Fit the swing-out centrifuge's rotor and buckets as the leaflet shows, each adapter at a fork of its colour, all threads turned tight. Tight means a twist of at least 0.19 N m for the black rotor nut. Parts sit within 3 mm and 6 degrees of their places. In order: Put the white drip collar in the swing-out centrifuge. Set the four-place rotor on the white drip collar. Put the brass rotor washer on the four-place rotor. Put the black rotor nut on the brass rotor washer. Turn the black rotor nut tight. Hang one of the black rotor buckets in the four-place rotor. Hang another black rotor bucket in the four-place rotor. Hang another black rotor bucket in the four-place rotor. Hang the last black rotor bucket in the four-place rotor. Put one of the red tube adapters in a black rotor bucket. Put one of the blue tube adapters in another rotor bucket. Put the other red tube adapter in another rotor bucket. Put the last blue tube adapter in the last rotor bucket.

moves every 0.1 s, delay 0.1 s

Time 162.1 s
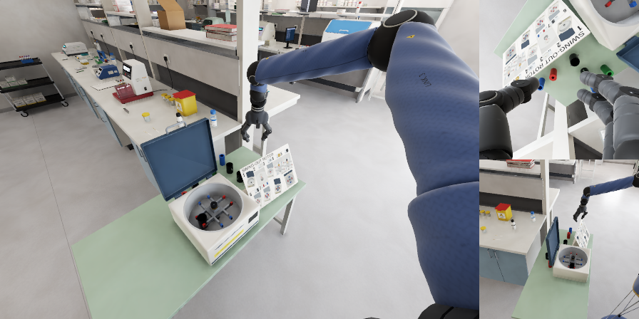C541 R520644461500599517400499506061t500457677i515541678m485541678e590521369 E489540

B523448533
B522449533
B522450532
B522450531
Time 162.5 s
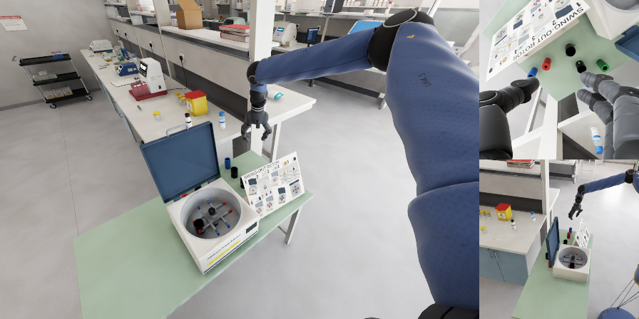C541 R520644461500599517400499506061t500457677i515541678m485541678e590521369 E489540

B522451531
B522452531
B521453530
B520454529
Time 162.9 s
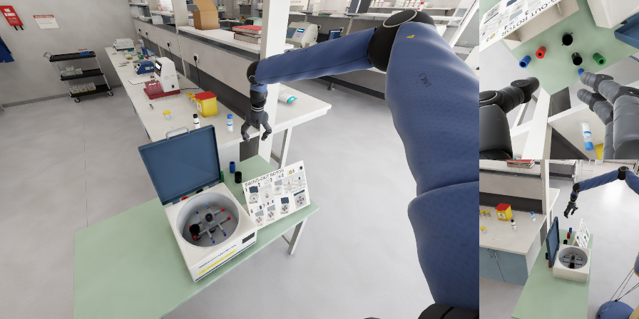C541 R520644461500599517400499506061t500457677i515541678m485541678e590521369 E489540

B520455528
B519456527
B518457527
B518459526
